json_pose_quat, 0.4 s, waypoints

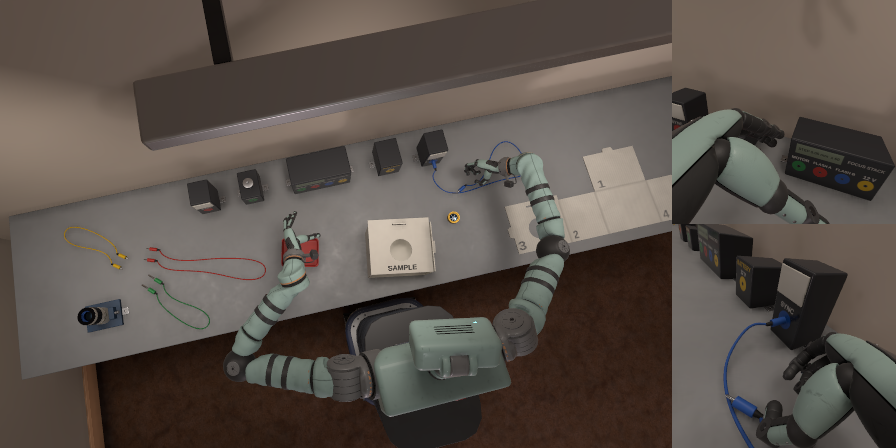R 584 -352 53, -27 45 -85, 86 52 0, 16, tips 14 20 91, 14 59 92, 6 37 62. L 524 253 215, 45 -64 -62, -82 -57 0, 81, tips 13 10 103, 18 -89 104, 3 -89 105. Base. Camera 260 224 1510, 19 -5 -98, -23 -97 0
{"right": {"position": [0.584, -0.352, 0.053], "rotation": [0.239, -0.473, -0.837, -0.134], "gripper": 0.016, "thumb": [0.014, 0.020, 0.091], "index": [0.014, 0.059, 0.092], "middle": [0.006, 0.037, 0.062]}, "left": {"position": [0.524, 0.253, 0.215], "rotation": [0.203, 0.798, -0.415, 0.387], "gripper": 0.081, "thumb": [0.013, 0.010, 0.103], "index": [0.018, -0.089, 0.104], "middle": [0.003, -0.089, 0.105]}, "base": [0.000, 0.000, 0.000]}

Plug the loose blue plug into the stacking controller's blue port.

{"right": {"position": [0.570, -0.332, 0.017], "rotation": [0.236, -0.499, -0.821, -0.145], "thumb": [0.014, 0.019, 0.091]}, "left": {"rotation": [0.203, 0.797, -0.414, 0.390]}, "base": [0.000, -0.001, 0.000]}
